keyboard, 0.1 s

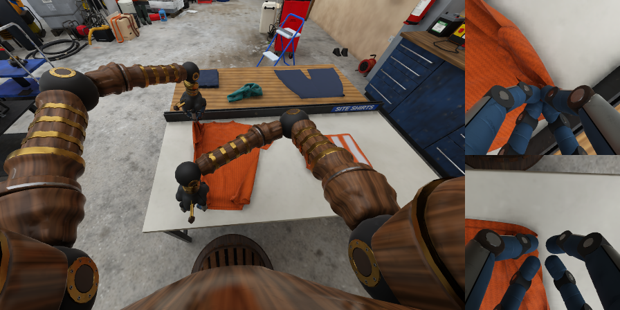R -173 727 233, -11 99 -1, -78 -8 62, 20, tips 0 -21 179, 19 1 179, 0 18 178, -19 1 179. L -222 633 705, -13 99 5, -99 -12 -11, 0, tips 0 9 179, 12 -4 179, -1 -11 182, -13 -4 180. Base. Head -5 55. Camera 816, 0 82 57, 100 0 0

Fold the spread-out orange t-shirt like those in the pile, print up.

R> d6 w1 l1 z26
